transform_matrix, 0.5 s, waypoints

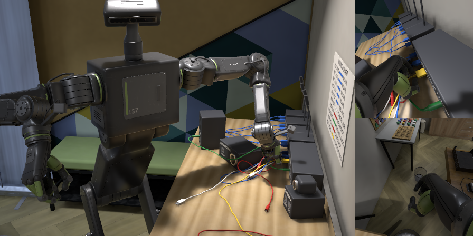R 423 -392 289, 28 46 -84, 60 -77 -22, 8, tips 18 31 106, 18 64 108, 6 44 74, -10 40 66, -21 39 60. L 208 557 29, 21 24 -95, 72 -69 -2, 8, tips 18 -31 106, 18 -63 107, 6 -44 75, -10 -40 66, -21 -39 59. Base. Camera 1278 -609 794, -80 50 -35, 53 85 0
right matrix: 0.749 0.599 0.285 0.423 0.439 -0.769 0.465 -0.392 0.497 -0.223 -0.839 0.289; gripper: 0.008; thumb: 0.018 0.031 0.106; index: 0.018 0.064 0.108; middle: 0.006 0.044 0.074; ring: -0.010 0.040 0.066; little: -0.021 0.039 0.060
left matrix: 0.662 0.719 0.213 0.208 0.677 -0.695 0.242 0.557 0.322 -0.016 -0.947 0.029; gripper: 0.008; thumb: 0.018 -0.031 0.106; index: 0.018 -0.063 0.107; middle: 0.006 -0.044 0.075; ring: -0.010 -0.040 0.066; little: -0.021 -0.039 0.059
base: 0.000 0.000 0.000

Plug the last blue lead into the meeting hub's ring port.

right matrix: 0.748 0.599 0.285 0.423 0.439 -0.769 0.465 -0.391 0.498 -0.223 -0.838 0.289; index: 0.018 0.063 0.108; little: -0.021 0.039 0.059
left matrix: 0.662 0.719 0.213 0.202 0.678 -0.695 0.238 0.554 0.320 -0.013 -0.947 0.050; gripper: 0.009; thumb: 0.018 -0.030 0.106; index: 0.017 -0.065 0.108; middle: 0.006 -0.044 0.074
